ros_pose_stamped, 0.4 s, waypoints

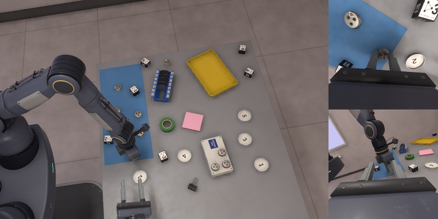R 460 -39 147, 0 100 0, 97 0 -25, 48. L 455 120 17, 0 0 -100, 39 -92 0, 28. Base. Camera 610 -423 1326, 0 49 -87, 99 -13 -7
right_pose: {position: {x: 0.4601, y: -0.0394, z: 0.1472}, orientation: {x: -0.559, y: -0.432, z: -0.433, w: 0.560}}
right_gripper: {position: 0.0481}
left_pose: {position: {x: 0.4547, y: 0.1201, z: 0.0169}, orientation: {x: -0.980, y: -0.199, z: 0.000, w: 0.001}}
left_gripper: {position: 0.0279}
base: {forward: 0.0000, left: 0.0000, turn_left: 0.000}

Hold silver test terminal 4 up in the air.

right_pose: {position: {x: 0.4601, y: -0.0392, z: 0.1472}, orientation: {x: -0.559, y: -0.432, z: -0.433, w: 0.560}}
left_pose: {position: {x: 0.4548, y: 0.1199, z: 0.0410}, orientation: {x: -0.982, y: -0.190, z: 0.001, w: 0.001}}
left_gripper: {position: 0.0185}
base: {forward: -0.0001, left: -0.0001, turn_left: 0.000}
